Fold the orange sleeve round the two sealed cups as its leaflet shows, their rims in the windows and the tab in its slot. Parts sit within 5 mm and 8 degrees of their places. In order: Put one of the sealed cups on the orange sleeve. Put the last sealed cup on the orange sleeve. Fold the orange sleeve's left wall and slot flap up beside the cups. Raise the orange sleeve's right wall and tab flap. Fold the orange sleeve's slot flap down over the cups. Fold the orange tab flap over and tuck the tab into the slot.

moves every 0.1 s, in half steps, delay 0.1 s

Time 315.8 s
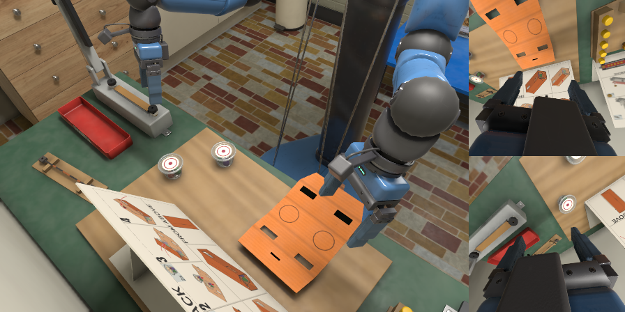C552 R438638408488595472541478411094e500608476 L535632317468594485528494404094e585606393

hold
B500500505
B500500518
B500500535
B500500550
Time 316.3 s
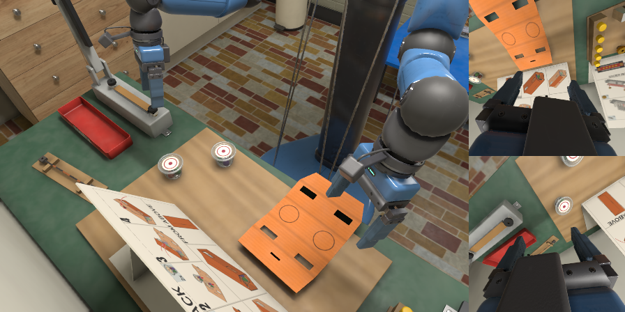C552 R441638401490595471546478414094e500608472 L543632315470594483533494406094e589606393

B500500560
B500500564
B500500564
B500500558
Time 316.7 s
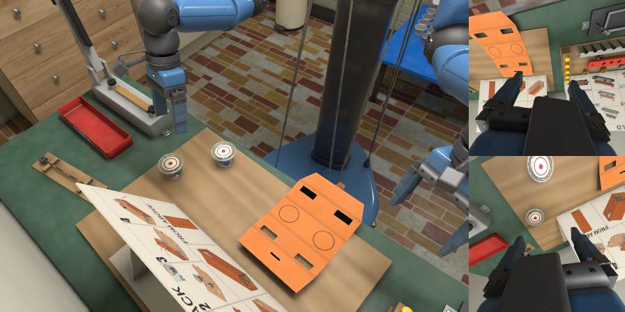C552 R456638379495595470559479422094e500608462 L570632312472594479548494413094e601606396

L498498502 B500500547
B500500532
B500500515
hold
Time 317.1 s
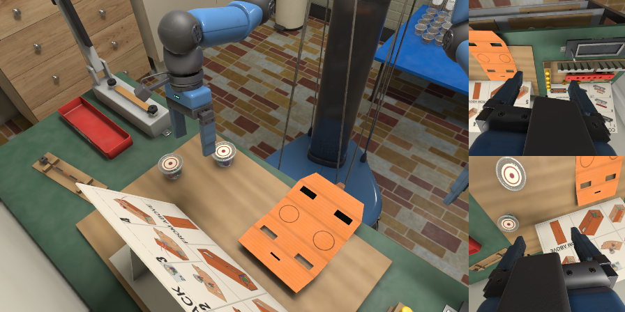C552 R469638365499595469569479431094e503608451 L591632313475594475559494420094e612606401

hold
R496500502500508496500 L479500516500504502500 B500500501
R496500504499518490500 L458502531500510506497
R494498506497530484500 L437504547499516510500
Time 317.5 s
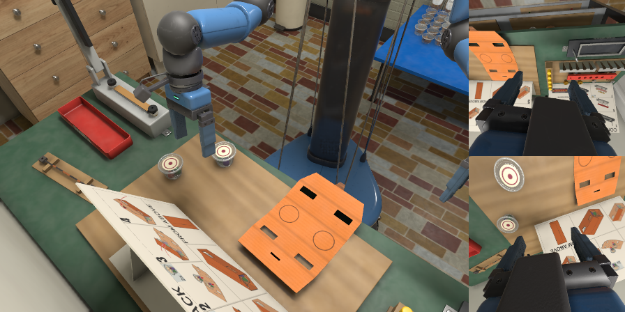C552 R468638365500595469565477428094e503608451 L588632315474593476557495418094e612606402

R491498509497542480497 L420502558499520512496
R487500511496556474500 L414504563499520512500
R485500511496566468496 L412504563499520514500
R483500513497576460500 L412504563499520514500
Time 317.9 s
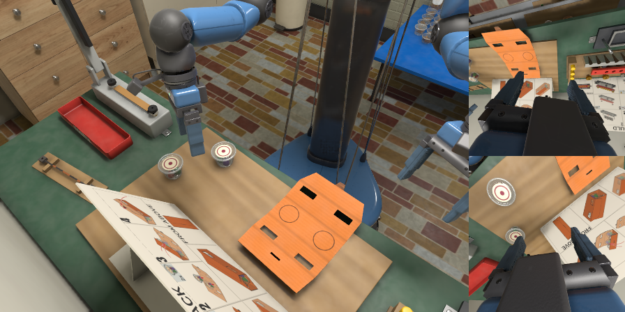C552 R466638367504594466530466411094e502608452 L571633328462590479545498411090e610609411

R481500515499584456500 L414504563499520514500
R481500515500588452500 L414504561499520514500
R481498515502588450500 L414502561497520514500
R481498515504586448500 L414502563497520514500
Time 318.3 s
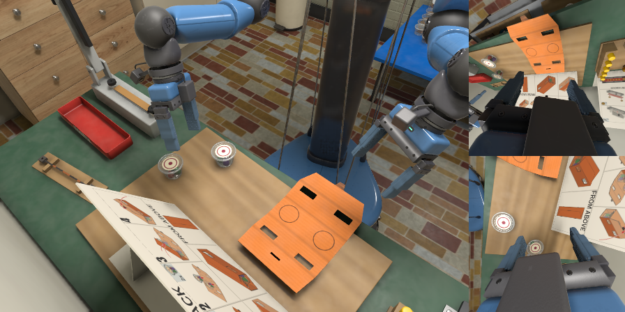C552 R462638370513590459460467415090e500608455 L552634341451586485531501405090e609611419

R479498516506586447500 L414504563497520516500
R479500516508584445500 L414502563497518516500
R481500515510582443500 L414502563497516516500
R481498515514582443500 L416502560497516516500
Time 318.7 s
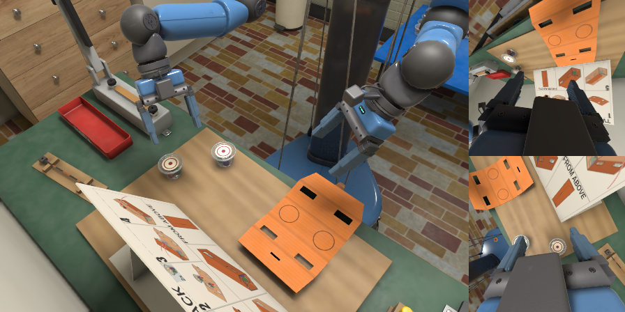C552 R457638374521586453409499459090e499608457 L533635355440579491517502402090e609611424

R479498516516580441500 L416504562497516516500
R479498516515578439500 L414504563497514516500
R481498515519578436500 L414502563497514516500
R481498515521576436500 L414500561497512518500
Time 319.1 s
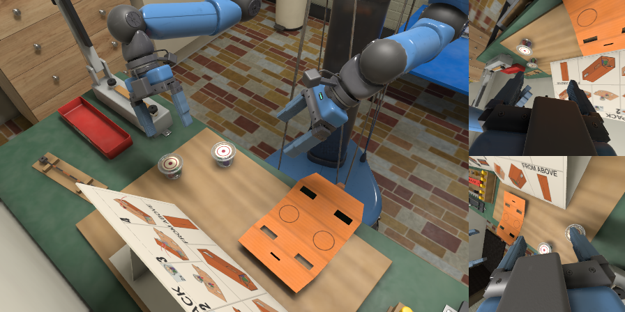C552 R453637377529580447412544519090e496608459 L514636369430572497506501400090e609612427

R479498516521574436500 L414502561499512518500
R479498518523572434500 L416502560499510516500
R479498518527570434500 L422500558499510516500
R479498516529568432500 L437500545501508514500
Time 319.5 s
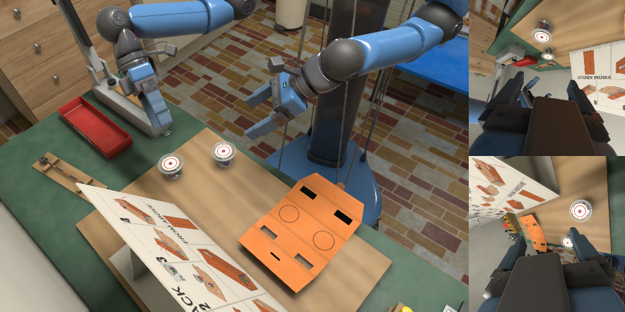C552 R448637381537572442476568569090e491607460 L493636385421561503496500400090e605611427

R481498515529566430500 L454500532501504510500
R479498516531564429500 L477500516
R481498515533560431500
R483498515531552437500
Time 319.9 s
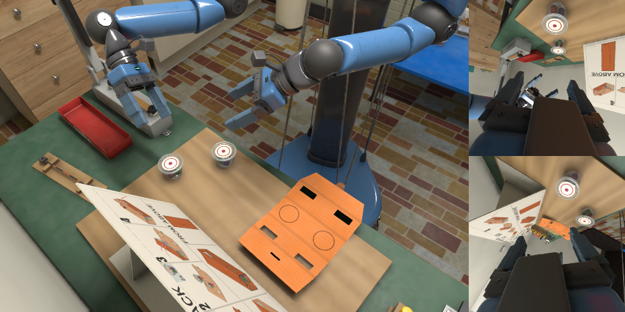C552 R444637384544565438538549579090e488606460 L487636389418558505494500400090e603611427

R485498513528546444500
R489498511523538454500 L500500500
R491498509517530465500
R492498505512520475500
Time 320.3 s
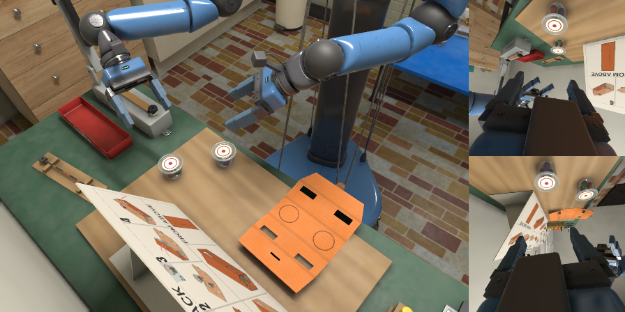C552 R441636387548559435574512566090e484605460 L487636389418558505494500400090e603611427

R494500502509512483500
R498498502503506492500
hold
hold
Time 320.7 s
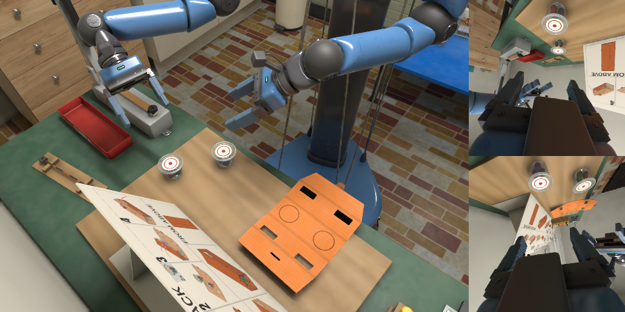C552 R440636388549557434580500559090e483605461 L487636389418558505494500400090e603611427

hold
R500504500 L500502500
R500516500e500516500 L500514500e500514500
R500530500e500532500 L500530500e500532500
R500542500e500542500 L500544500e500542500
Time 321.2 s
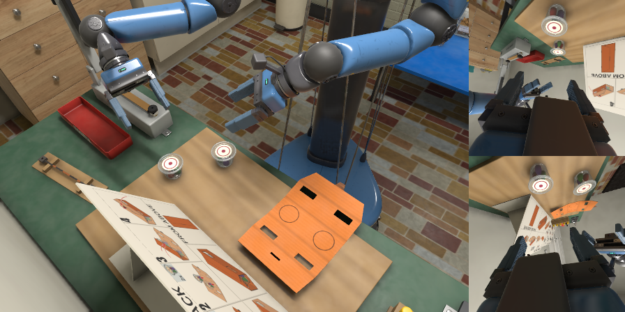C552 R440639388549557434580500560090e483606461 L487639389418558505494500400090e603612427

R500552498e500542500 L500550500e500542500
R500550500e500542500 L500548500e500542500
R500540500e500542500 L500542500e500540500
R500538500e500540500 L500538500e500540500
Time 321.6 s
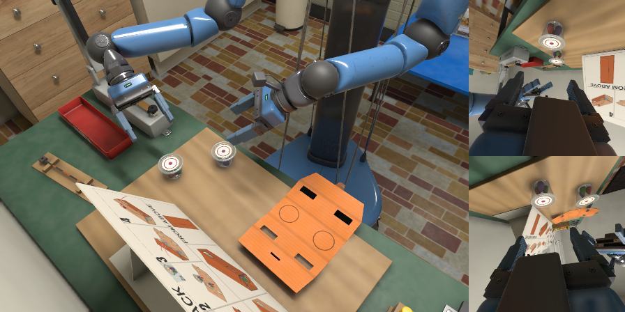C552 R440650388549557434580500560090e483615461 L487650389418558505494500400090e603621427

R500538500e500540500 L500538500e500540500
R500538500e500540500 L500540500e500540500
R500536500e500540500 L500538500e500540500
R500528500e500540500 L500528500e500540500
